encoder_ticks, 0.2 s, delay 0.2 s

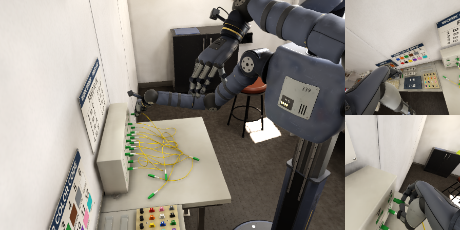R joints 5 36 30 77 -10 -73 94, 405 -746 1032, 38 -23 -90, -43 -90 5, 0, tips 18 36 106, 19 56 108, 6 45 63, -11 42 56, -22 42 51. L joints 128 5 -83 94 92 -97 88, 433 -85 1471, 0 0 -100, -100 0 0, 96, tips 15 12 123, 21 -106 124, 4 -106 125, -13 -107 122, -28 -104 102. Torso joints 912. Base. Camera 863 419 1787, -44 -73 -53, -84 54 -5
2103,2462,2392,2929,1939,1213,3113,0,18,36,106,19,56,108,6,45,63,-11,42,56,-22,42,51,3509,2111,1100,3113,3094,947,3053,96,15,12,123,21,-106,124,4,-106,125,-13,-107,122,-28,-104,102,912,0,0,2048

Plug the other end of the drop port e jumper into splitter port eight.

2115,2465,2386,2915,1937,1217,3113,0,20,54,95,23,39,96,6,44,63,-11,43,56,-21,41,52,3509,2110,1100,3112,3093,947,3052,96,15,12,123,21,-106,124,4,-106,125,-13,-107,122,-28,-104,102,912,0,0,2048
